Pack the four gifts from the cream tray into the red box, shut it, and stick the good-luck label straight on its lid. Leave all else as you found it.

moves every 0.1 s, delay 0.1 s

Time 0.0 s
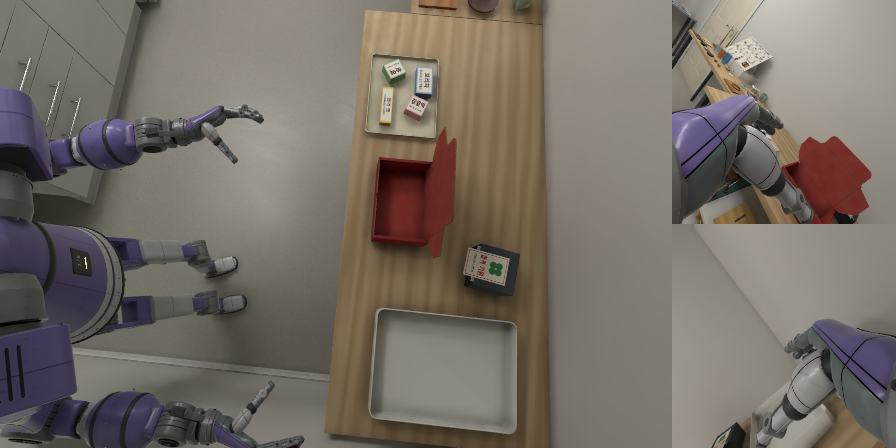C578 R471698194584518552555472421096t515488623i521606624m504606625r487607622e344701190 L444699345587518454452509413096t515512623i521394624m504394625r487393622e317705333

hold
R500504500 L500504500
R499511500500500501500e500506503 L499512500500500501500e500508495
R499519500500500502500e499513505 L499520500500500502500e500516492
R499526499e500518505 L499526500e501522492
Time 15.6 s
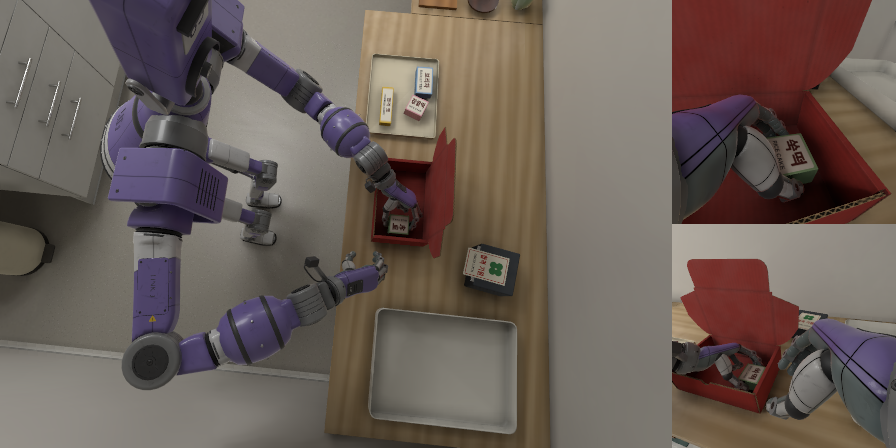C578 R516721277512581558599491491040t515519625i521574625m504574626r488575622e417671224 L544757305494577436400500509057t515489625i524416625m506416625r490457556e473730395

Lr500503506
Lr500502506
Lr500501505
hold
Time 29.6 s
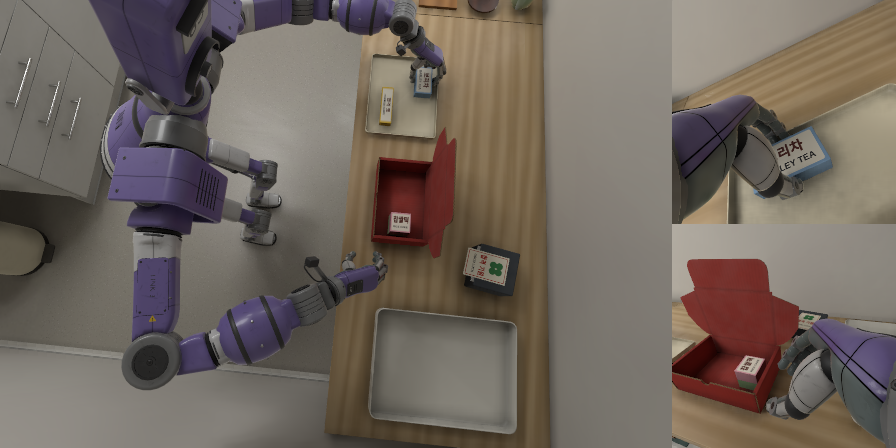C578 R516721277512581558599491491040t515519625i521574625m504574626r488575622e417671224 L567756422498598479400500508048t515485624i523421626m506421625r490460564e471708447

L500487500t501489499i500507499m500507499r500500497
L499475499i500508499
L496468489i500507499r500500497
L491469477t501488498r500499497
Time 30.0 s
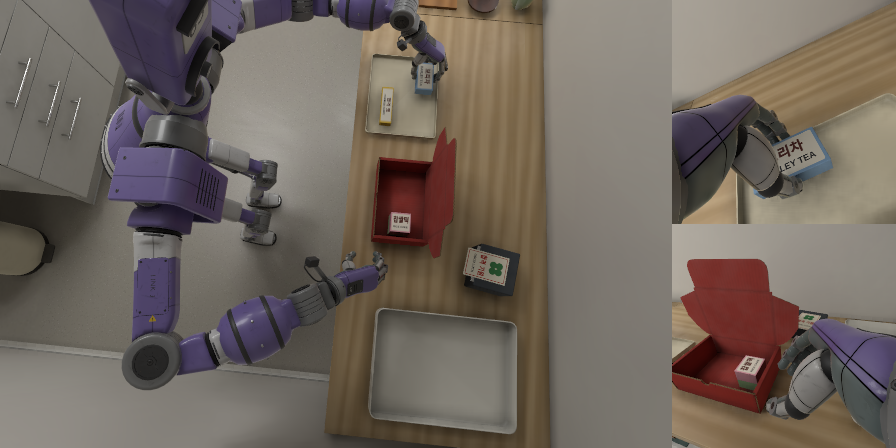C578 R516721277512581558599491491040t515519625i521574625m504574626r488575622e417671224 L567750421498598479400500508047t515485625i524423625m507422625r490460561e471706449

L486477465
L482487457
L480492452r500499498
L480492453
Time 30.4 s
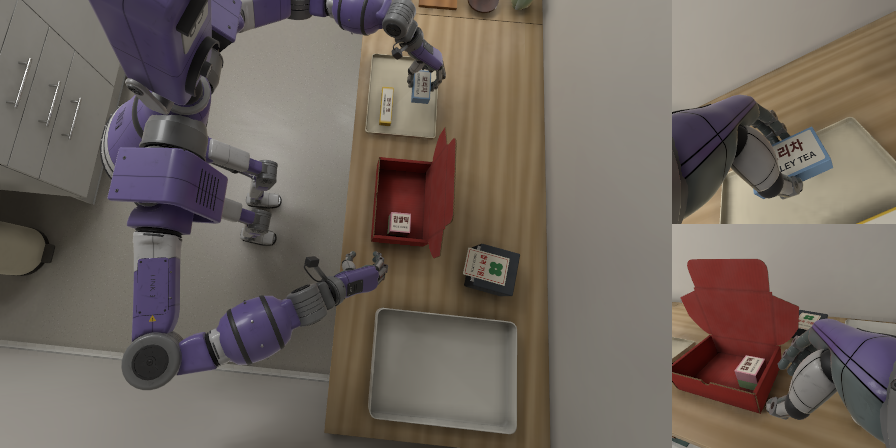C578 R516721277512581558599491491040t515519625i521574625m504574626r488575622e417671224 L561741406498598479400500508047t515485624i524423625m507422625r490459558e470705450

L480492452500501500500e506505491
L480492452r500499499
L480492452
L482492453
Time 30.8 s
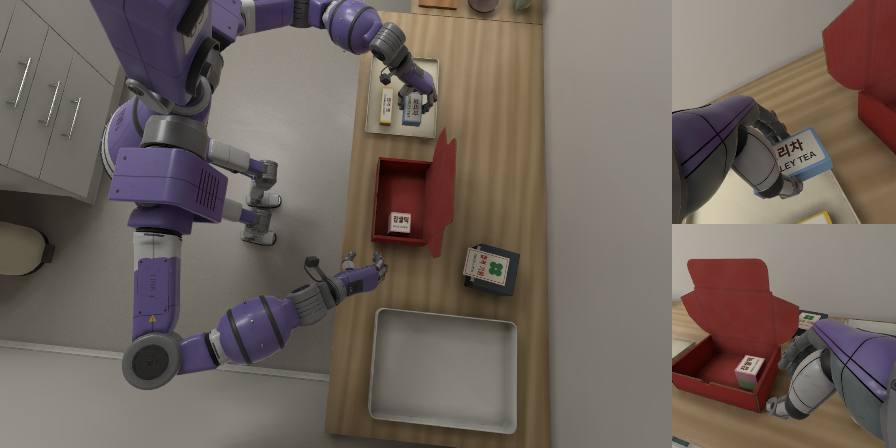C578 R516721277512581558599491491040t515519625i521574625m504574626r488575622e417671224 L553738386499598480400500509047t515485624i524423625m507422625r490457556e472708446

L484494451
L487496451
L490498449
L492499448e517504464
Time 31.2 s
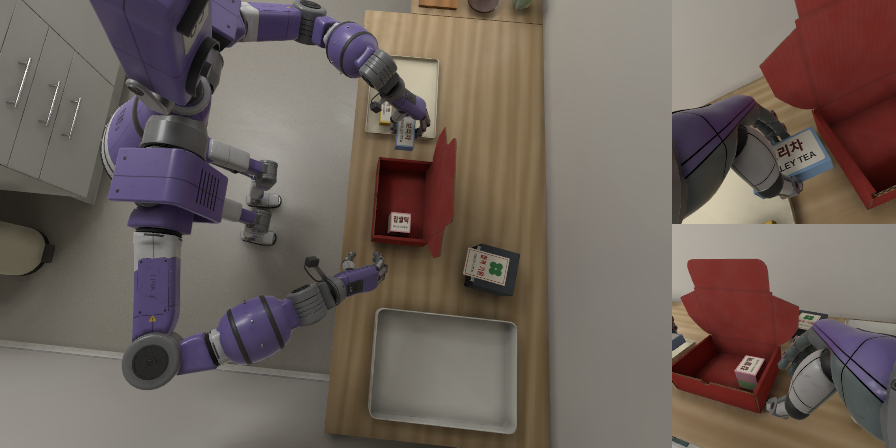C578 R516721277512581558599491491040t515519625i521574625m504574626r488575622e417671224 L547736365498598479400500509047t515485624i524423625m507422625r490457556e477712436

L495500449
L496501449
L497502448
L497502449
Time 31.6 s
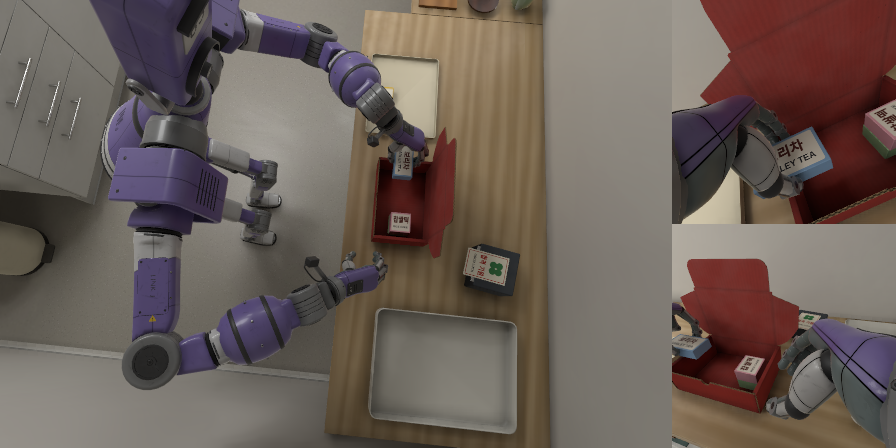C578 R516721277512581558599491491040t515519625i521574625m504574626r488575622e417671224 L545736343498598479400500509047t515485624i524423625m507422625r490457556e484714419

L498501456
L498501466
L499500482
L499500494
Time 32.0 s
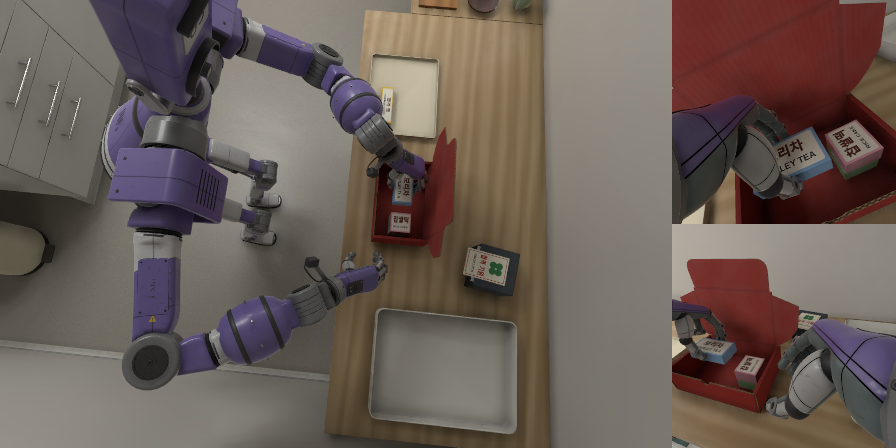C578 R516721277512581558599491491040t515519625i521574625m504574626r488575622e417671224 L544736326498598480400500509047t515485624i524423625m507422625r490457556e488714403

hold
hold
L501514500e498503504
L501528500e494508504
L501538501e490513503
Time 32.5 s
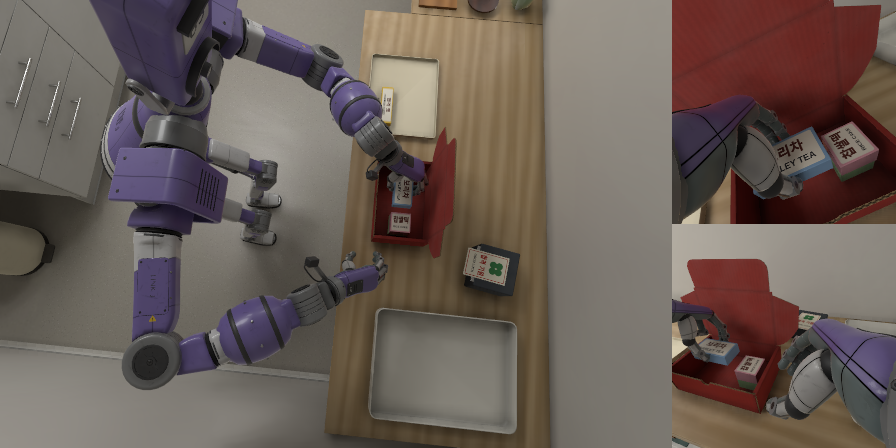C578 R516721277512581558599491491040t515519625i521574625m504574626r488575622e417671224 L544736325498598479400500509047t515485624i524423625m507422625r490457556e487714402

L501537500e490513501
L500533500
L500523500t501491499i499505499m500504499
L500514500t500497500i500502500m500502500
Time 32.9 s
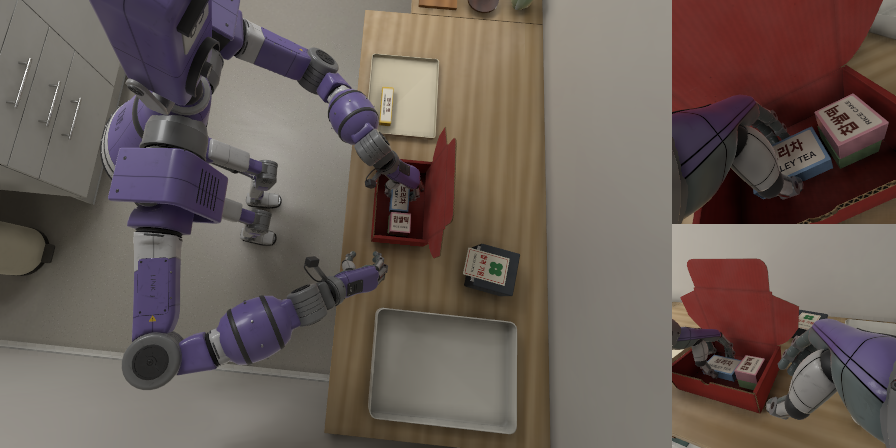C578 R516721277512581558599491491040t515519625i521574625m504574626r488575622e417671224 L545753325498598480400500509047t515485624i524423625m507422625r490457556e484719403

L500504500t500501500i500499500m500499500
Lt500501500i500498500
Lt500501500i500498500m500498500
Lt500502500i500498500m500497500
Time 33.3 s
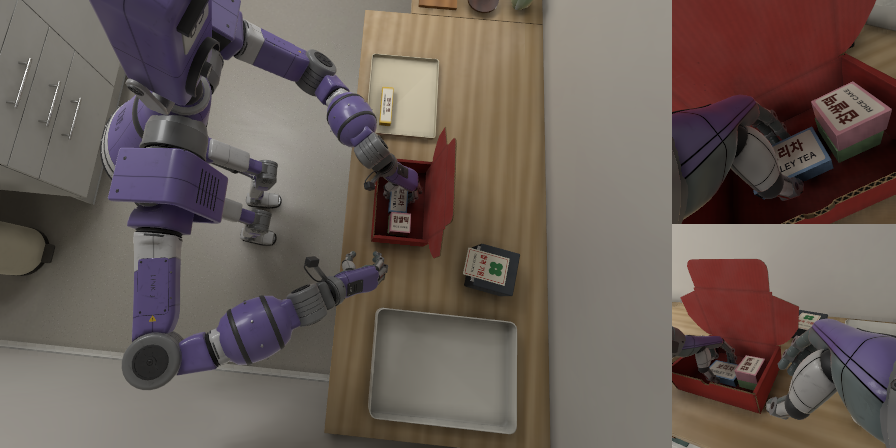C578 R516721277512581558599491491040t515519625i521574625m504574626r488575622e417671224 L545757325498598479400500509050t515487624i524422625m507421625r490457556e483720403

Lt500505500i500494500m500494500r500501502
Lr500501505
Lr500501505
Lr500501506
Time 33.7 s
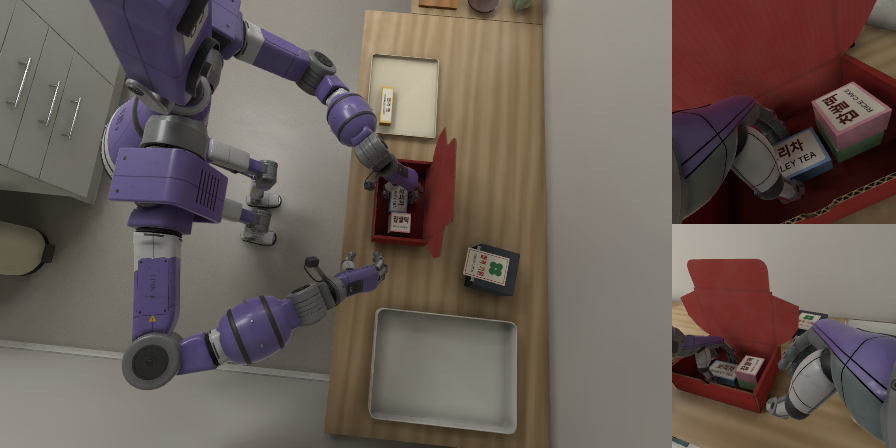C578 R516721277512581558599491491040t515519625i521574625m504574626r488575622e417671224 L545756325498598479400500509059t515491624i524416625m507416625r490458558e483720403

Lr500501505
Lr500501504
hold
hold
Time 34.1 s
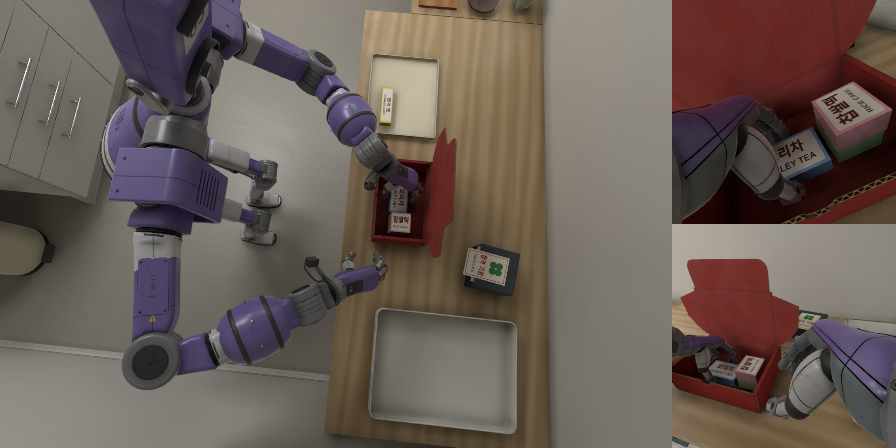C578 R516721277512581558599491491040t515519625i521574625m504574626r488575622e417671224 L545756325498598479400500509062t515492624i524415625m507415625r490459564e483720403

L500486500r500500501
L499470501
L499456504
L500453510t500497500i500503500m500503500e512482508
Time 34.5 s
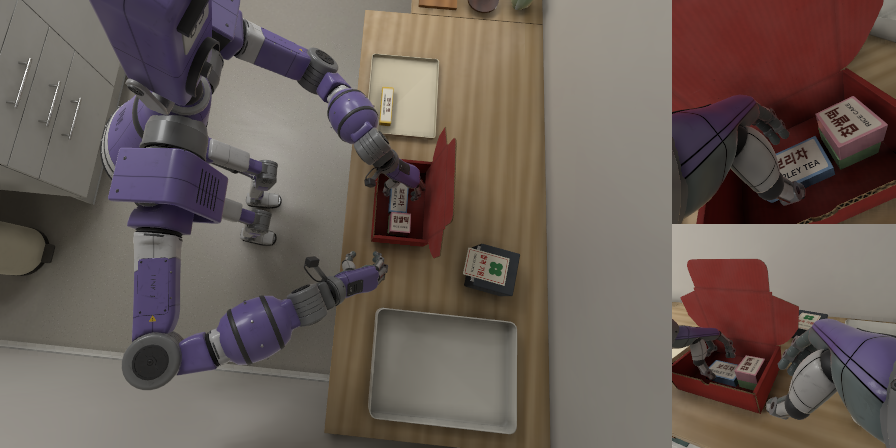C578 R516721277512581558599491491040t515519625i521574625m504574626r488575622e417671224 L545751326498598479400500509062t515492624i524415625m507415625r490460566e484719403

L501463526i500502500m500502500e508485522
L502480543t500492500i500504500m500504500r500500498
L503493553t500499500i500501500m500501500r500501500
L502497554t500496500i500503500m500503500r500500499
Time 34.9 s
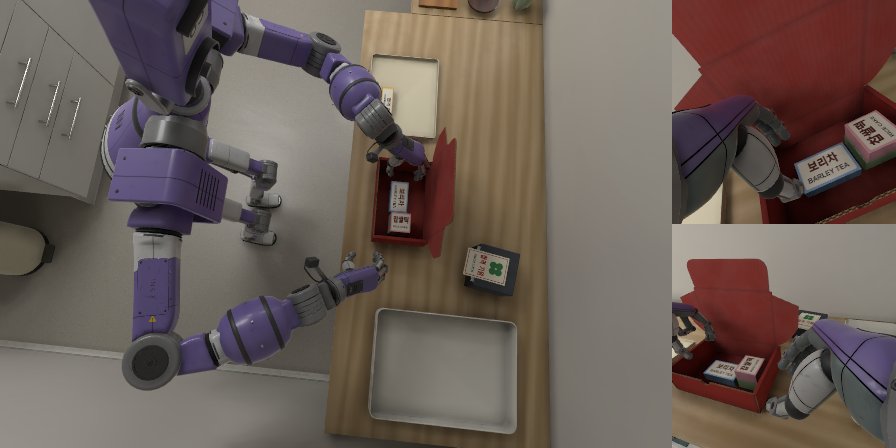C578 R516721277512581558599491491040t515519625i521574625m504574626r488575622e417671224 L545736339499598479400500509053t515487624i524418625m507418625r490460565e486714412

L502500556499500501500t500501500i500501500m500501500r500500501
L501501555498500501500
L499504555496501501500m500499500e477495548
L497506557494501501500e471493550
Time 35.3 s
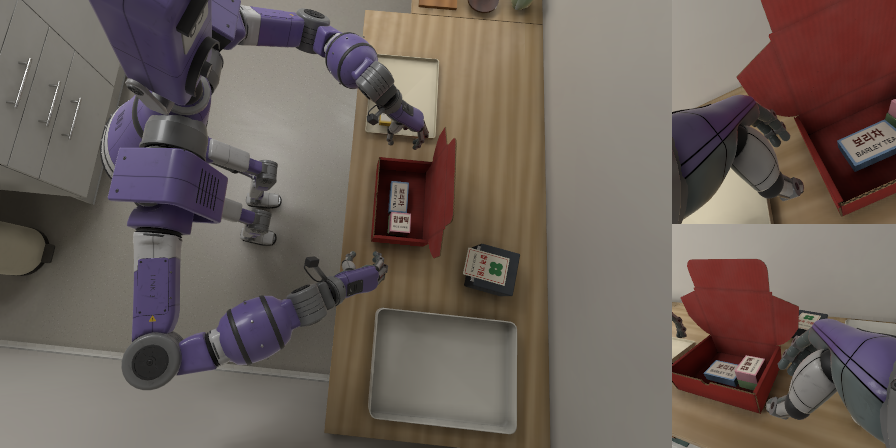C578 R516721277512580558599491491040t515519625i521574625m504574626r488575622e417671224 L545735362498597477400500509052t515487624i524419625m507419625r490460566e479714430

L494508557492500501500e465493549
L492511554489500501500e461491545
L490514555487500502500
L489514554487500502500
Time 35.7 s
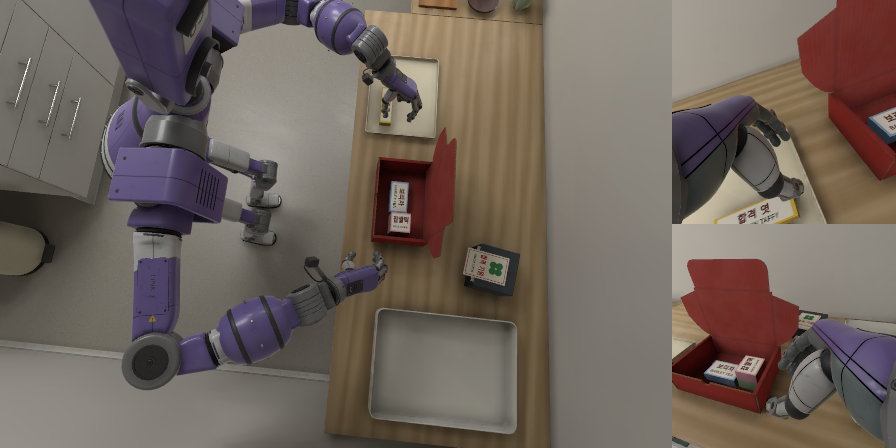C578 R516721277512580558599491491040t515519625i521574625m504574626r488575622e417671224 L542739384497593465400500510053t515487624i524419625m507419625r490460566e465710450

L490512546489500502500
L493509534491500501500
L496506520
hold
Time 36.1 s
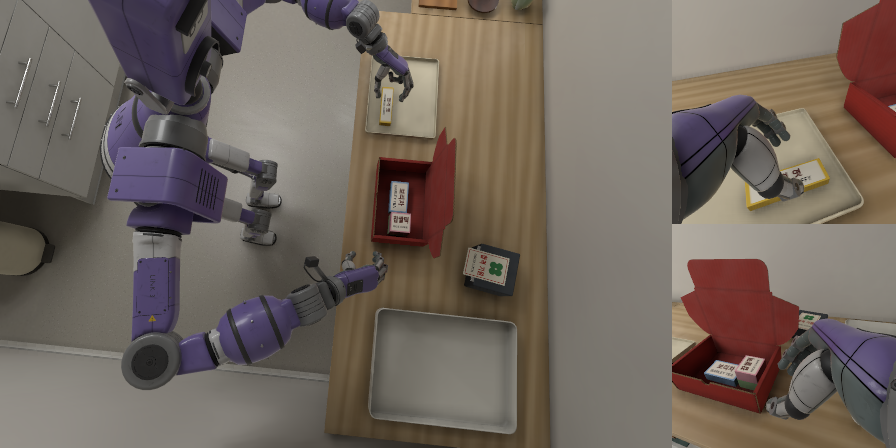C578 R516721277512581558599491491040t515519625i521574625m504574626r488575622e417671224 L538743402495587451400500510053t515487624i524419625m507419625r490460566e450704463

hold
hold
L500500500499500500500
L500501499
L500509498
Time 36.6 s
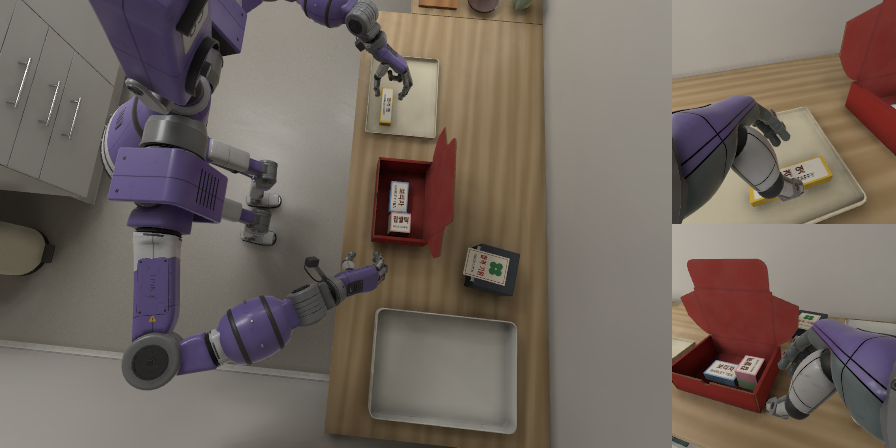C578 R516721277512581558599491491040t515519625i521574625m504574626r488575622e417671224 L537744402495587450400500510053t515487624i524419625m507419625r490460566e449704464

L500517495
L499523494
L499525494t500497500i500502500m500503500
L499523496t500496500m500502500
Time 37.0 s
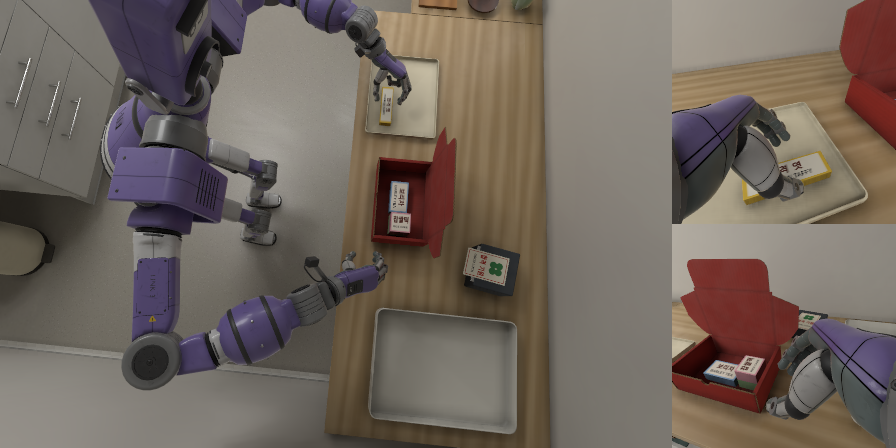C578 R516721277512581558599491491040t515519625i521574625m504574626r488575622e417671224 L537749400495586450400500510053t515487624i524419625m507419625r490460566e449707462

L500519498t500498500i500502500m500502500
L500511499t500497500i500502500m500502500
Lt499500500i500501500m500501500
hold
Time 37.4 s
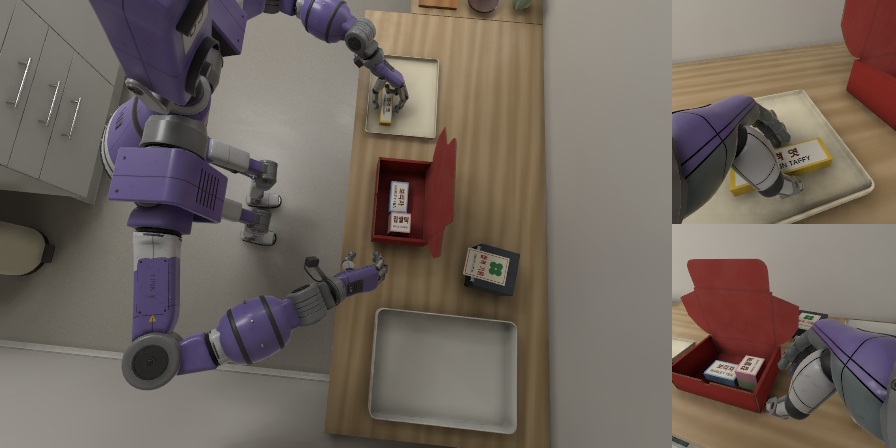C578 R516721277512581558599491491040t515519625i521574625m504574626r488575622e417671224 L537757399495586450400500510048t516484625i524422625m507421625r490460566e449710460

Lt500498500i500503500m500503500
Lt500492500i500508500m500509500
Lt500498500i500501500m500501500
Lt500494499i500503499m500503499r500500499
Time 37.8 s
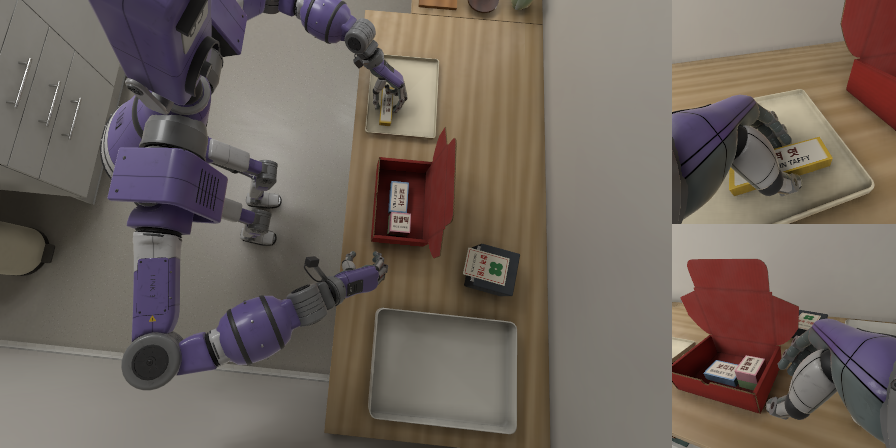C578 R516721277512581558599491491040t515519625i521574625m504574626r488575622e417671224 L537757399495586450400500510037t515480625i524427626m507427625r490460566e449710460

Lt500497500i500504500m500504500r499500500
Lt500496500m500505500r500500501
Lt500501500i500499500m500505500
Lt500496499i500500499m500500499r501500500
L500501500t501491498i499502499m500502499r500500497
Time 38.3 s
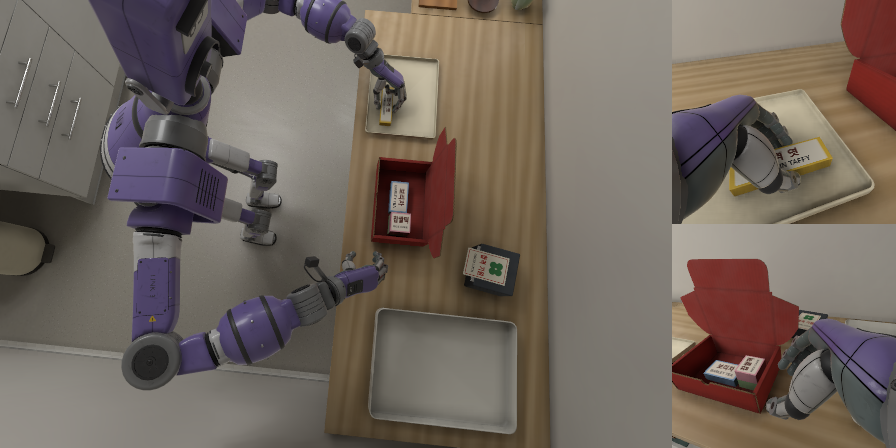C578 R516721277512581558599491491040t515519625i521574625m504574626r488575622e417671224 L537757399495586450400500510034t515479624i524429625m507430626r490460567e449710460

Lt501487497i499505499m499503498
R501501502t500504500i500498501m500497500r500497500 L500498500t501489498m499505499r500500497
R503504511499500499500t500506500i500492501m500494500r500495500 L500486500i500505499r500500497
R506508523498500499500t500506500i500495500r500495500 L501473498r500500497
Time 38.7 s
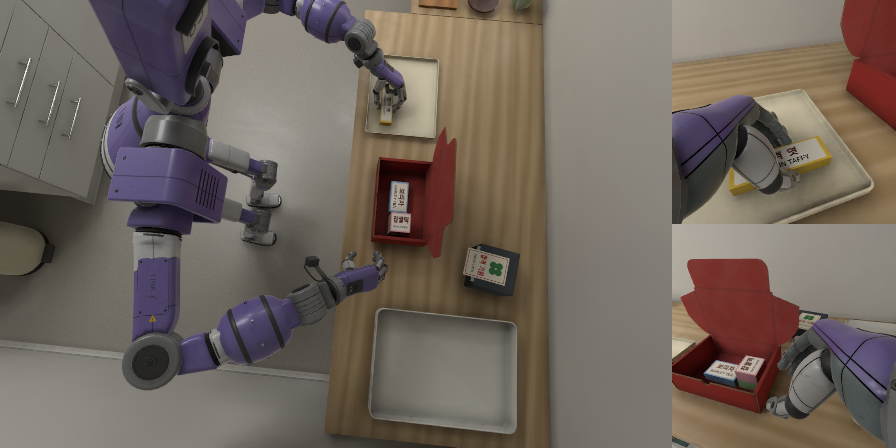C578 R516721277513581558599491491037t515521625i521573626m504573626r488573622e417670224 L537757399495586450400500510032t515476624i523429625m506429625r490460563e449710460

R508511531498500498500t500505500i500493500m500494500r500495500 L504466487r500500497
R509512537498500497500t500505500m500495500r500495500 L508465473t500490498r500500497
R509513537498501497500t500503499i500496499m500499499r500496500e533496505 L510473460
R509513538497501497500t500508498i500494498m500497499e535498507 L512480451m500505498r500499497
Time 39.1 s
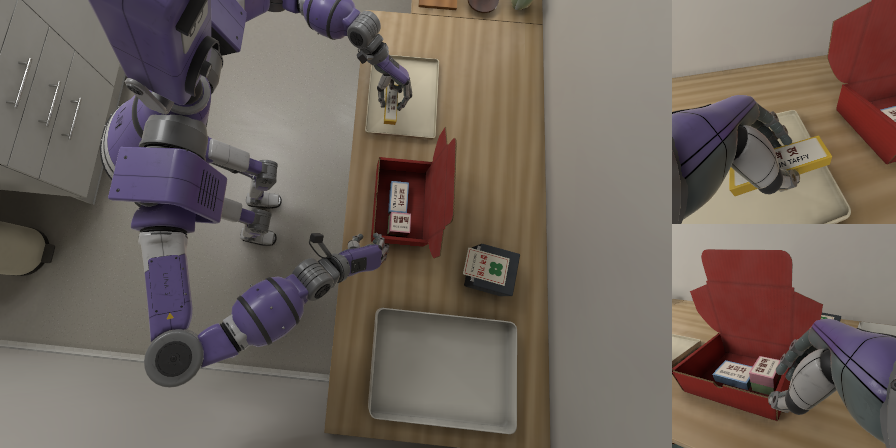C578 R518726289514582556599488491024t515527625i521566626m504566626r488567622e426670225 L539745394495586450400500510032t515476624i524429625m506429625r490460560e452708459

R510512538497501497500t500501500i500500499m500499500e535502508 L512486447
R510513538498501497500i500501501e538505512 L511488446
R510512538498500497500e540503515 L507491445r500499499
R509512537498500497500e539502517 L504494445500499500500
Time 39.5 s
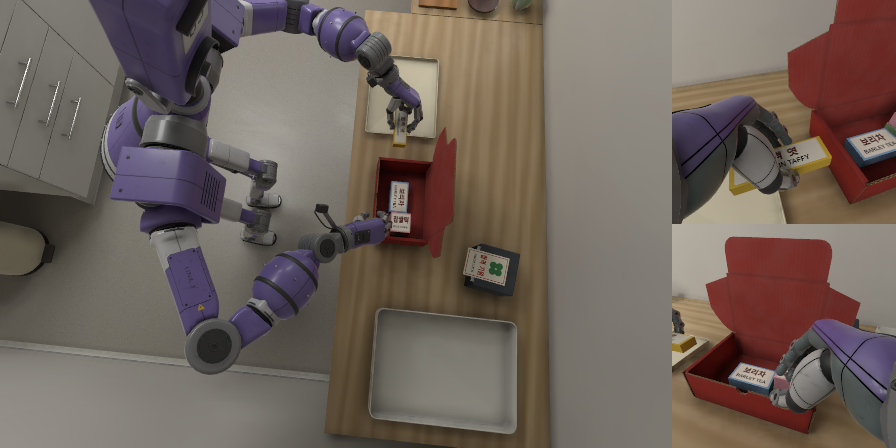C578 R523732307519583552598484491019t515530624i521564625m504564625r488565622e442670229 L544737369495586450400500510032t515476624i524429625m506429625r490459557e465714446

R508511534498501497500e537501519 L501498445
R507509528499501497500e532499519 L499500445r500499499
R504506517 L497502445
L497501446
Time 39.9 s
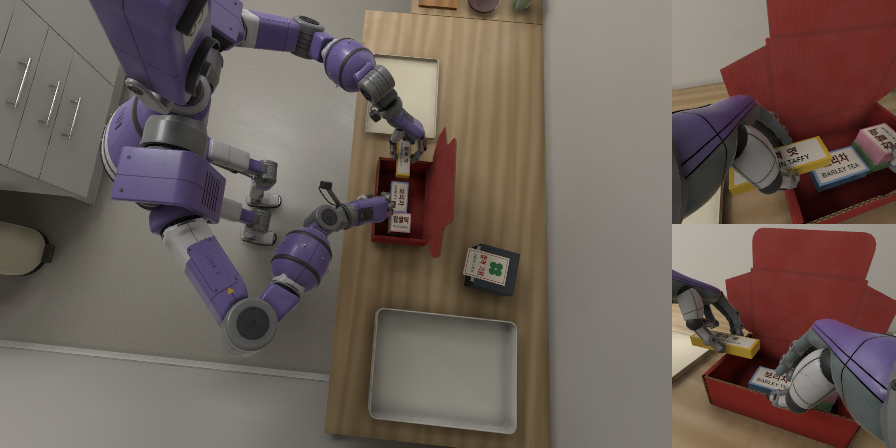C578 R526736319522584550598480491020t515529624i521564626m504564625r488565622e458670238 L545737349495587450400500509032t515476624i524429625m506429625r490458556e475719429

L497501452
L497501461e510501471
L498501479e506499485
L499500493
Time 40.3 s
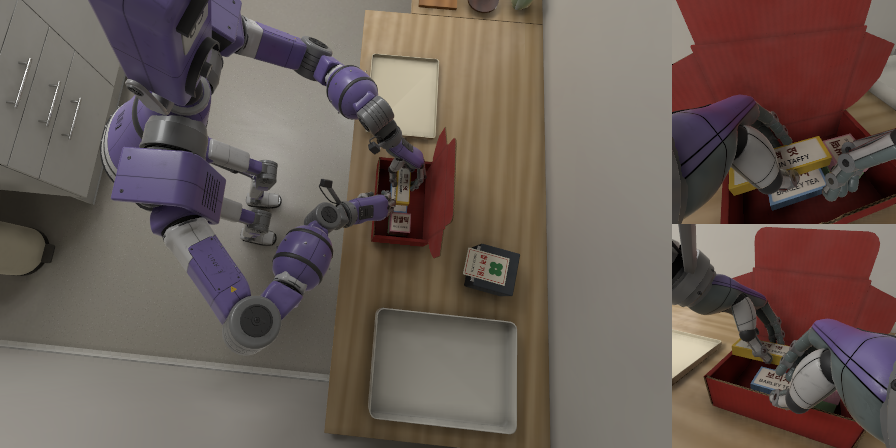C578 R526736321522584550597479491020t515529624i521564626m504564625r488565622e459670239 L544738328495587450400500509032t515476624i524429625m506429625r490457555e480720414

hold
hold
hold
hold
R500508501e505501504 L501509500
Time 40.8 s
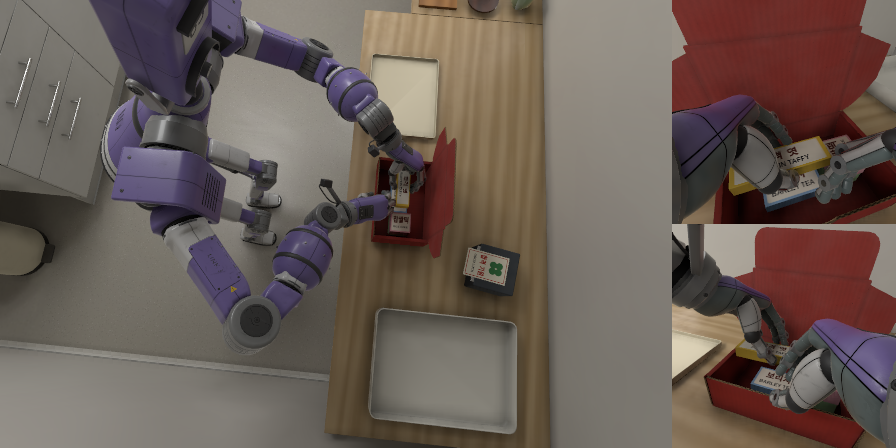C578 R526736321522584550597479491020t515529624i521564626m504564625r488565622e459670238 L544737327495586450400500509032t515476624i524429625m506429625r490457555e481720413

R500516502499500500500e509503507 L501519500
R501521502e511503508 L501526500
R501522502e511504508 L501526500
R501521503e511506509 L500522500
